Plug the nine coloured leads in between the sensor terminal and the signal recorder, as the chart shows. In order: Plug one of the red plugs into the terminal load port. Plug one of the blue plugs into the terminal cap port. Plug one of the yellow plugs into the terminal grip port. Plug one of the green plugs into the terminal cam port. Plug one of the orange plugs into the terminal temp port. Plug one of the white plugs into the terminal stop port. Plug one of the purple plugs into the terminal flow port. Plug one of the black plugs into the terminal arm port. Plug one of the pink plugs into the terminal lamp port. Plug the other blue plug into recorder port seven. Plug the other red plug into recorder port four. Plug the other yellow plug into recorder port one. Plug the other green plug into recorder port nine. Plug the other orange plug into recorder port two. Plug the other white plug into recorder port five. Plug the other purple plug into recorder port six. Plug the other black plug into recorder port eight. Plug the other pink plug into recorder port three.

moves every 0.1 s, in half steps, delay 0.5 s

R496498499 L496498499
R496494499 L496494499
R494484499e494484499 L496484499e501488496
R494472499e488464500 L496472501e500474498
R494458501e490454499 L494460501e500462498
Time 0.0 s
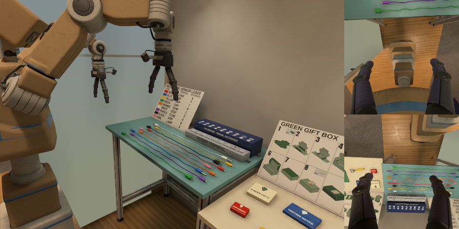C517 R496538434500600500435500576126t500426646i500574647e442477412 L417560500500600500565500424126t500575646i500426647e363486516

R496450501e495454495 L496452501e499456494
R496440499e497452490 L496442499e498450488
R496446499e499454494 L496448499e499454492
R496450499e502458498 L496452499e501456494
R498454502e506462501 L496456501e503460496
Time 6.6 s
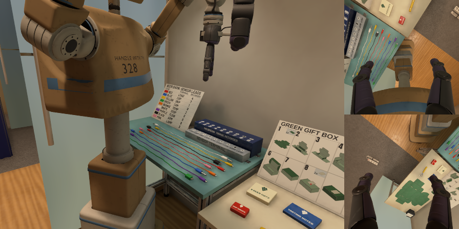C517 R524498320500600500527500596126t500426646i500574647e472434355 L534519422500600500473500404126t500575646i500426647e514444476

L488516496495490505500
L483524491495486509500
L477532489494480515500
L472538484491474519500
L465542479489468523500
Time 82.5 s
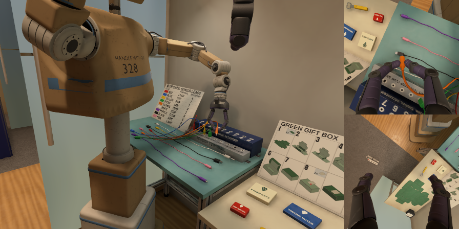C517 R524498320500600500527500596126t500426646i500574647e472435354 L563589489495597476412508547006t500514645i500491644e538497546

L513562577514506486500
L510572556
L504568531502500498500
L500550512
L498532502e498530498
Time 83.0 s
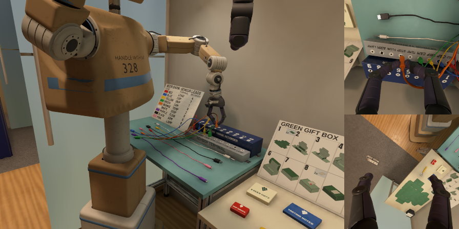C517 R524498320500600500527500596126t500426646i500574647e472435354 L567591510522597511428509569006t500513645i500491644e538494546

Lt500486493i500520490
L498502500t500491496i500512495
L498498500t500493498i500509497
hold
Lt500493497
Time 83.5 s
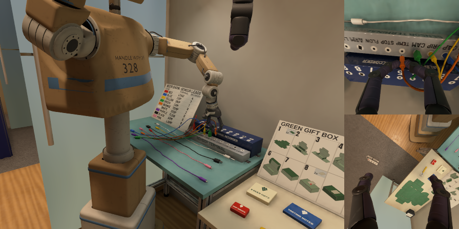C517 R524498320500600500527500596126t500426646i500574647e472435354 L569608520525596515429508570006t500513645i500491644e536504547

hold
L498498498504500501500t500489495i500516493
L499500496508500501500t500487494i500518491
L499502494512500504500t500486494i500519491
L501502494516500504500
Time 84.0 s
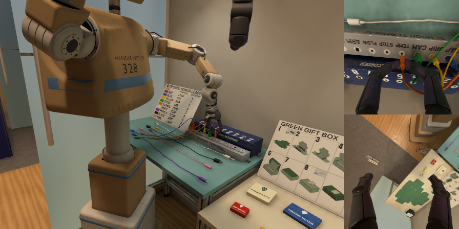C517 R524498320500600500527500596126t500426646i500574647e472435354 L569609520526596515429508570008t500514646i500490645e536505547

L499502494512500502500
L499502496506500501500
L498504500
L498504502
L498502502
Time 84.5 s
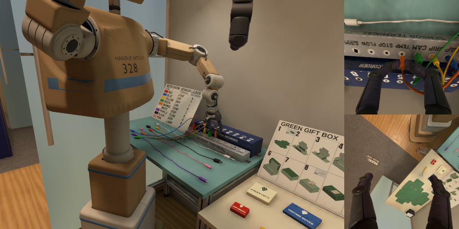C517 R524498320500600500527500596126t500426646i500574647e472435354 L570610519524595520429503570007t500514645i500490645e539506541

L498502500
L496504499
L496504499
Lt500484493i500523488
Lt500481491i500527485
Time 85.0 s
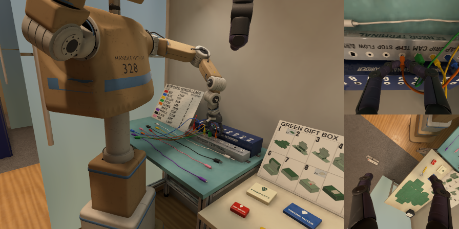C517 R524498320500600500527500596126t500426646i500574647e472435354 L570611519523594524429499570007t500514645i500490645e540507538

Lt500478489i500530482
Lt500475486i500533478
Lt500472484i500536474
Lt500471483i500538473
hold
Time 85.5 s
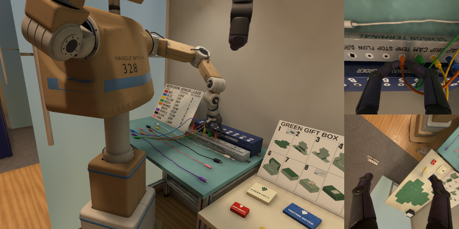C517 R524498320500600500527500596126t500426646i500574647e472435354 L570612519523594524429499570006t500514645i500491645e540508538

L498502502t500472484
L498508502
L497510504
L497508504
L497508504
L497510504
hold
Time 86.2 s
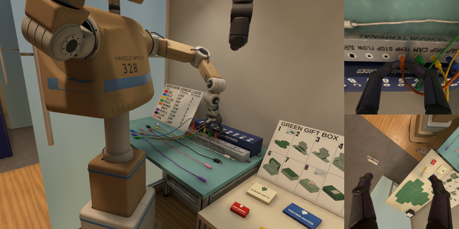C517 R524498320500600500527500596126t500426646i500574647e472435354 L570613519523594525429499570005t500513645i500491644e540508538

hold
L495506503
L496508501
hold
hold
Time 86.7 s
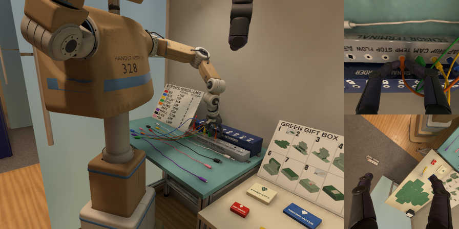C517 R524498320500600500527500596126t500426646i500574647e472435354 L570614519523594525429499570005t500513645i500491644e540509538

L497508504
hold
hold
L495506503t500478489i500530482
L496504501t500492497i500511495
Lt500501500i500499500
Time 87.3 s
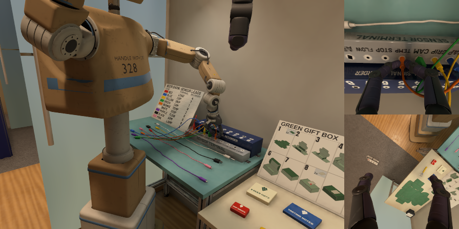C517 R524498320500600500527500596126t500426646i500574647e472435354 L570614519523594525429499570005t500513645i500491644e540509538

L496500501t500503500i500498500
L494484499t500503500i500497500
L492464497
L487442490t500500499
L488428482498496502500t500501500i500496501
L493432481488476510500i500496502
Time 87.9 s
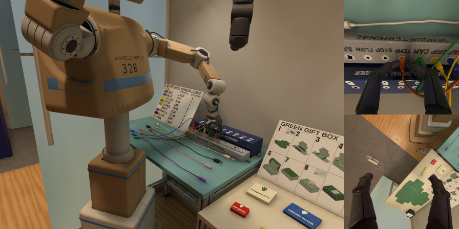C517 R524498320500600500527500596126t500426646i500574647e472435354 L569614519523594525429499570011t500515645i500488645e540509538

L499446482477456519500t500502501i500496501
L503460480471446522500i500497501
L503470478467446519500e494486515
L502478474463446515500
L502486474464446511500
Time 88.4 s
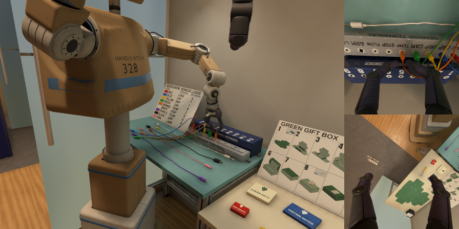C517 R524498320500600500527500596126t500426646i500574647e472435354 L567599515516597520421500562017t500517645i500484646e540502541

L500496474463444507500
L500500474461444503500
L500502474460446498500
L500506474460446494500
L497508475461446490500
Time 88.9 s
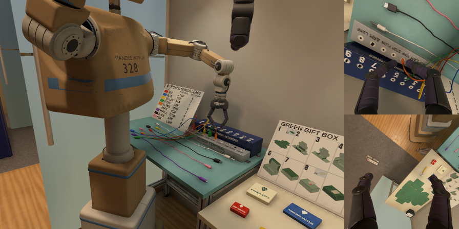C517 R524498320500600500527500596126t500426646i500574647e472435354 L568594508498600492401500515020t500518646i500482646e537499547

L496510475462446486500
L496512475464444483500
L496512473465444479500
L496514473467444475500e467530517
L494518473470444471500
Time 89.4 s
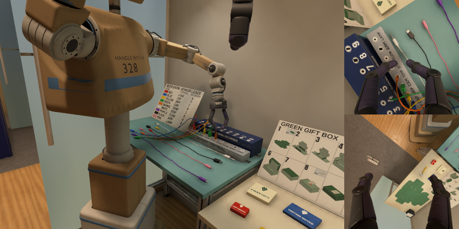C517 R524498320500600500527500596126t500426646i500574647e472435354 L569596500515591460406500465020t500518646i500482646e525506561

L494522473472444468500
L494526475477444466500
L493530477481444465500
L493536481485444463500
L490538482489448466500
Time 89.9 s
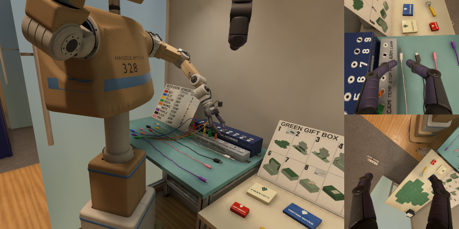C517 R524498320500600500527500596126t500426646i500574647e472435354 L570599493550573453431500427020t500518646i500482646e515514568

L490538484494456471500
L490538484499472482500
L492536485
L495524489
hold
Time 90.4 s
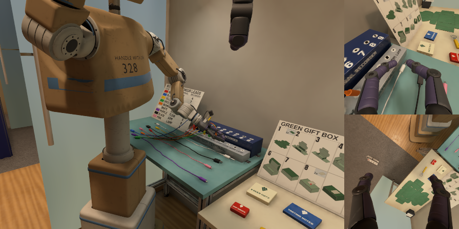C517 R524498320500600500527500596126t500426646i500574647e472435354 L571607488586545476473499404020t500518646i500482646e510545550

hold
hold
hold
hold
L498498502
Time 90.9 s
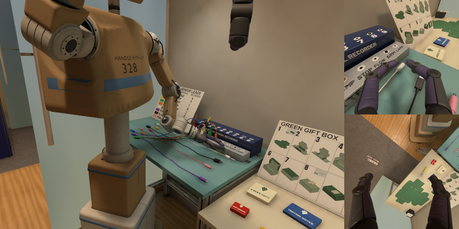C517 R524498320500600500527500596126t500426646i500574647e472435354 L570614485592538486485500401020t500518646i500482646e504556537

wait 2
L508506501
L516514498500498498500
L523522497
L525526496
L521526497
L510524497
L504520499
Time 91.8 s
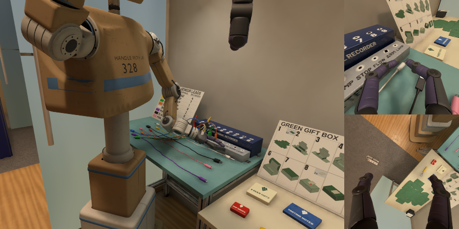C517 R524498320500600500527500596126t500426646i500574647e472435354 L572616485592537487486500401020t500518646i500482646e504556536

L504514501i500497501
L502512500i500496501
L500510502i500495501
L498508502
L494508499i500494502
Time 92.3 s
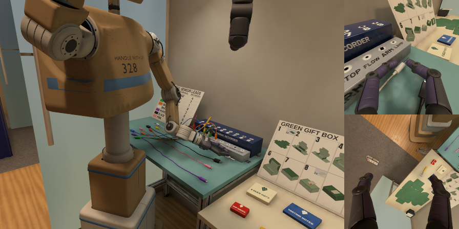C517 R524498320500600500527500596126t500426646i500574647e472435354 L577624484592537487486500401018t500518646i500484646e503559530

L492512497
L490514497i500494502
L488516500500512502500
L486516502499526504500
L485516504499534504500i500499500
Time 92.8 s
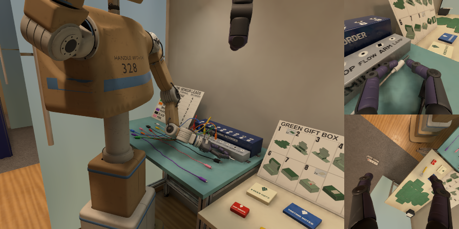C517 R524498320500600500527500596126t500426646i500574647e472435354 L577626483592537488486500401019t500518646i500483646e502560527

L485516506499534504500i500501500
L487516506499534506500
L487516506499534506500i500503500
L485518504499536506500
L486518502499536506500i500504499
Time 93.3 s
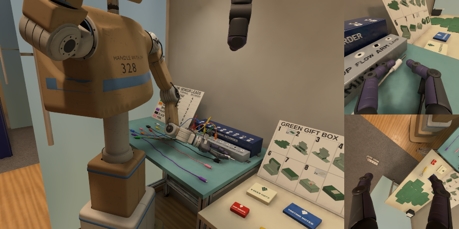C517 R523498320500600500527500596126t500426646i500574647e473435354 L575626482590535475473501404024t500518646i500478647e503558532

L484518500499536508500e503490521
L482520497499536508500i500507497e502492516
L484522498499538508500i500512496e503494508
L486526498499538510500i500516495e506496503
L490526501499526510500i500519495e505498497
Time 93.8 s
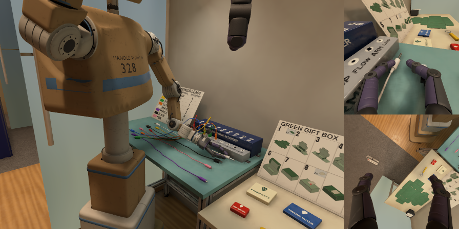C517 R523498320500600500527500596126t500426646i500574647e473435354 L573625483580535452448503415026t500518646i500476649e506554540

L496524499500516512500i500523493e507498495
L496524499i500526492
Li500529490
Li500528490
L494512499t500504502i500503499
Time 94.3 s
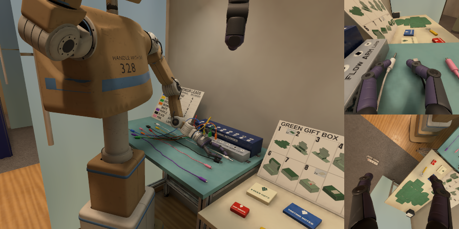C517 R523498320500600500527500596126t500426646i500574647e473435354 L570626482568533435430505429035t500519646i500467650e505553543

L488504496t500505502i500497502
L492492497i500495503
L494488497i500495503
L496486499t500499500i500495502e497496510
L498488500e497496510
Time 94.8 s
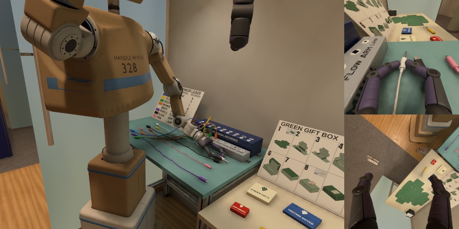C517 R524498320500600500527500596126t500426646i500574647e473435354 L570628482563537432427500432012t500519646i500490643e506552543

L498490500i500497501
L500490500
hold
L498496500
hold
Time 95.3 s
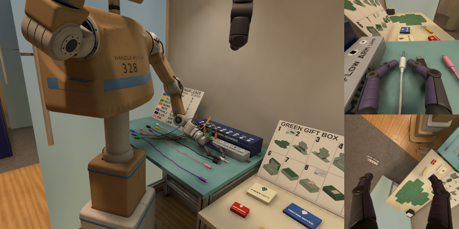C517 R524498320500600500527500596126t500426646i500574647e472435354 L569626481563537432426500433019t500519646i500483646e506550546

hold
L494502501500502500500
L492508501500504500500
L494510501
L498510502
L498508500
L498506500
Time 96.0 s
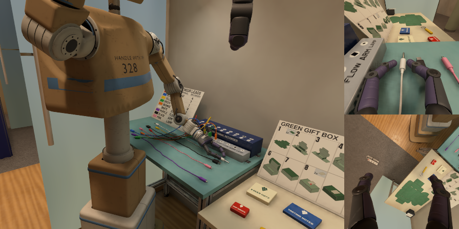C517 R524498320500600500527500596126t500426646i500574647e472435354 L569626482562537431426500433021t500519646i500482647e506550547

hold
hold
hold
L496508499t500495500i500506500
L496510499
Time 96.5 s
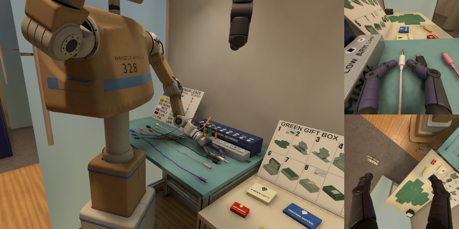C517 R524498320500600500527500596126t500426646i500574647e472435354 L569628482561537430425500434020t500519646i500482647e505552544

Lt500495500
L498510502t500494499i500507499
Li500507499
L499508504t500494499i500507499
L499492504502500500500t500495498i500508497
L499474504t500487495i500518492
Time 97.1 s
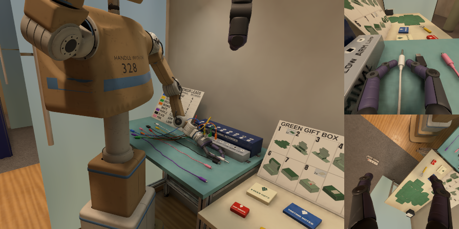C517 R523498320500600500527500596126t500426646i500574647e473435354 L569628481562536430425500434016t500517646i500484648e505552543

L501450504502508500500t500481491i500527485
L501436506508518503500t500482491i500526486
L503430508515534508500t500481490i500528484
L504434513523550511500
L506436517529558512500e565396526
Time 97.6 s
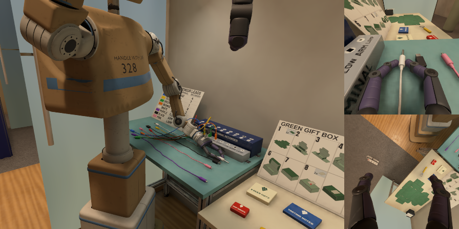C517 R524498320500600500527500596126t500426646i500574647e473435354 L569626482561537430425500434010t500514646i500488647e505550546

L507438519533560511500e564400507
L507438519537560509500e564408489
L506442517540558506500
L506442515544554500500
L506442513547554497500
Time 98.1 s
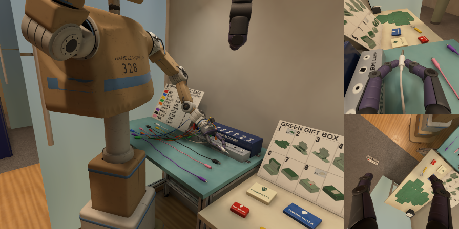C517 R524498320500600500527500596126t500426646i500574647e472435354 L569612484538549422410502457009t500513646i500488647e518528559

L506444515550552493500
L506448517550548487500
L505448521553546481500
L504452527554542475500
L505460535553538471500
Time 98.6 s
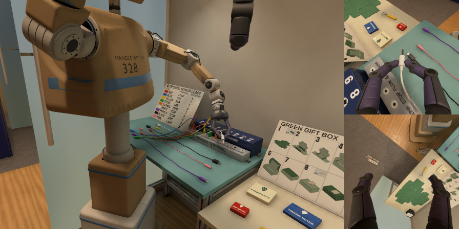C517 R524498320500600500527500596126t500426646i500574647e472435354 L570598489499576436400505508008t500513646i500488647e532506553

L504468541551536467500
L507482550550534463500e510480473
L508500554546530460500e509506483
L507530550540524461500e507536491
L506558539529516470500
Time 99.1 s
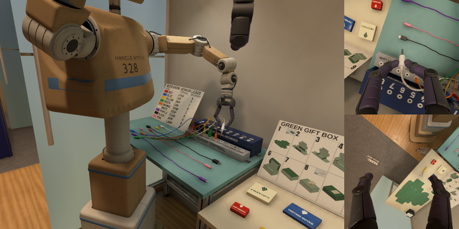C517 R524498320500600500527500596126t500426646i500574647e472435355 L572587496495597478413507550008t500513646i500488647e539489542

L502572527517510482500
L500568512e503558494
L499552504e499552496
L497536504500500498500
L496514499
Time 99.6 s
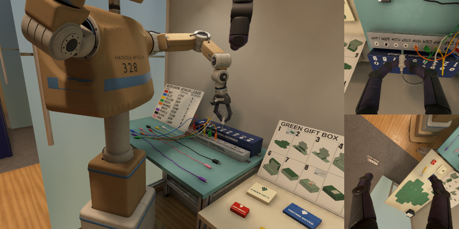C517 R524498320500600500527500596126t500426646i500574647e472435354 L575589509527595515432508573008t500513646i500488647e541492539

Lt500487494i500520490
Lt500492497i500513494
L498498500
hold
hold
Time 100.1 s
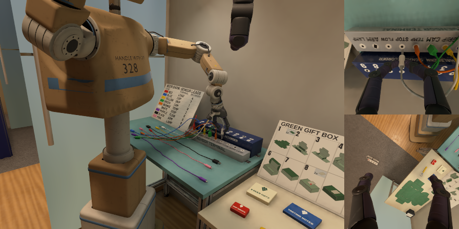C517 R524498320500600500527500596126t500426646i500574647e472435354 L576603512532593519435508576008t500513646i500488647e541502538

hold
Lt500490496i500516493
L500500498504500499500t500486494i500521490
L501506496506500499500
L501508496506500499500i500522490
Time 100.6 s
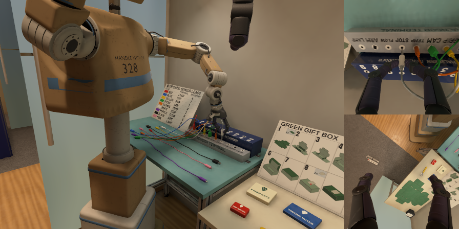C517 R524498320500600500527500596126t500426646i500574647e472435354 L576603512532593518435508576010t500514646i500488647e541502538

L500506498t500486494
L498506500
L496506501
L498504502
L498504500
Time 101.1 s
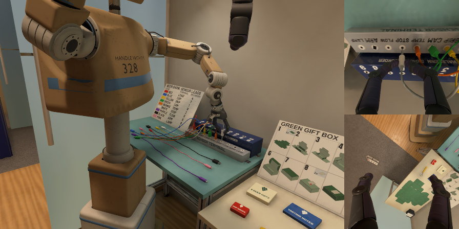C517 R524498320500600500527500596126t500426646i500574647e472435354 L577605511533592521435506576009t500514646i500488647e542503535

L498504500
L498504500
L498504500
L498504500
L498506500
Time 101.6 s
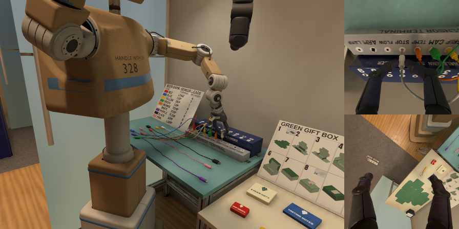C517 R524498320500600500527500596126t500426646i500574647e472435354 L577607512533592522435505576009t500514646i500488647e542505534

L496506501
L496506501t500483492i500525487
L498508502t500480490i500530483
Lt500477488i500534480
L498502500t500474486i500537476
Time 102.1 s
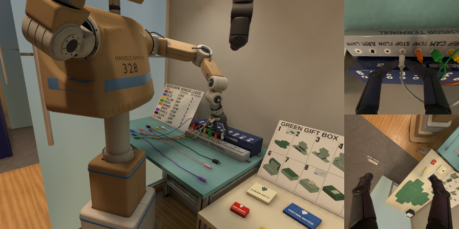C517 R524498320500600500527500596126t500426646i500574647e472435354 L577609511533592522435505576009t500514646i500488647e542506534

Lt500472484i500540472
Lt500471483i500542470
hold
hold
L498502502
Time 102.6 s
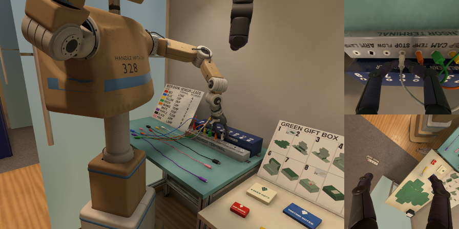C517 R524498320500600500527500596126t500426646i500574647e472435354 L577610511533592522435505576008t500513645i500488646e542507533

L496508501
L496514501
L496514501
L496512501
L496512501
L496512501500500500500
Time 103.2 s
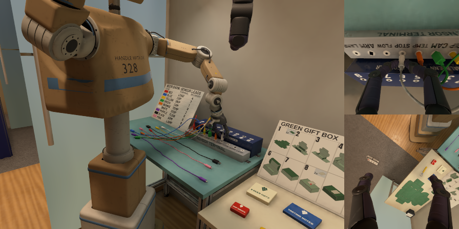C517 R524498320500600500527500596126t500426646i500574647e472435354 L577611511533592522435505576008t500512645i500488646e542508533

L496510501
L496508501
L498508502
L498508502
L496508501
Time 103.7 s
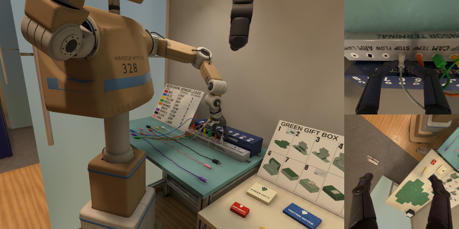C517 R524498320500600500527500596126t500426646i500574647e472435354 L577613511534592522435505576008t500512645i500488646e542509533

L496510501
hold
L496510501
hold
hold
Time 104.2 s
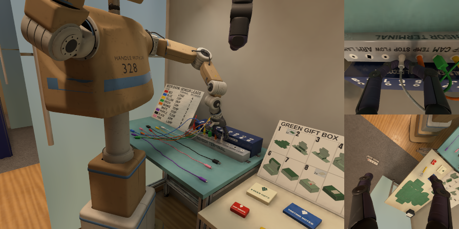C517 R524498320500600500527500596126t500426646i500574647e472435354 L577614511534591522435506576008t500512645i500488646e542510532

Lt500482491i500528485
L496506501t500497499i500506499
L496504501t500502500i500499500
L496500501t500503500i500497500
L494484499t500503500i500497500
L488464496
L480444487t500500499i500499500
L475430478497498504500t500501500i500498499
L467428463483488520500t500502501i500498500
L459432450469480536500
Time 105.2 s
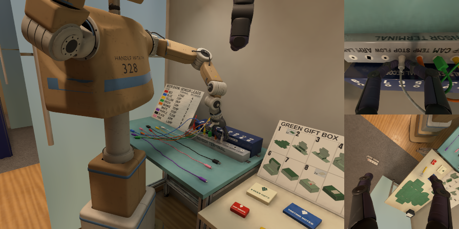C517 R524498320500600500527500596126t500426646i500574647e472435354 L576614511533592522435505576014t500515645i500485647e542510533

L456450443459474545500e492468525
L456470443456470542500
L456482443452468540500
L457494445450466535500
L457502445449462531500
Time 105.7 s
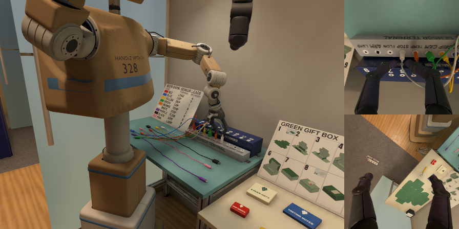C517 R524498320500600500527500596126t500426646i500574647e472435354 L570599505524596515431506572019t500518645i500483646e542500538

L457508447448460527500
L457510449447456521500
L456508451447454517500
L455508449450452511500
L455510449451450505500
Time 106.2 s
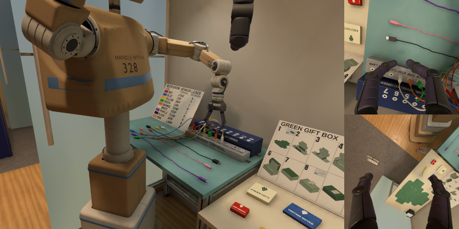C517 R524498320500600500527500596126t500426646i500574647e472434355 L557594487490595472410504544020t500518646i500482647e536502547

L451512446451448501500e445550532
L453512447454446497500
L453520445457444492500
L453532447461440488500
L455548451466438487500
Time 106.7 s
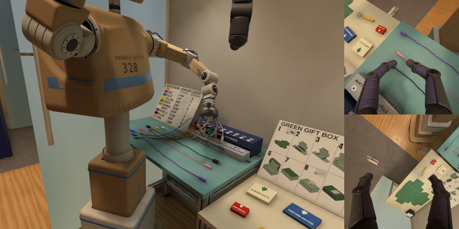C517 R524498320500600500527500596126t500426646i500574647e472434354 L546597472500572431400502502020t500518646i500482647e522515561

L454562453470438486500
L458568458478448485500
L461566462488462488500e412600398
L468554469495478493500e439562418
L477538478e463532446
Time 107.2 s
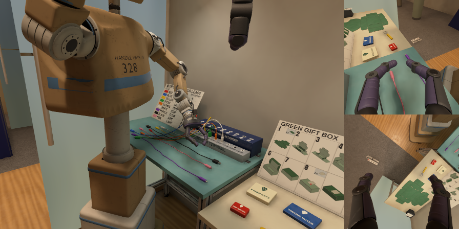C517 R524498320500600500527500596126t500426646i500574647e472435354 L536604458542542420411499454020t500518646i500482647e508539557

L488522488e482516471
L496506497500498500500
hold
hold
L507504491
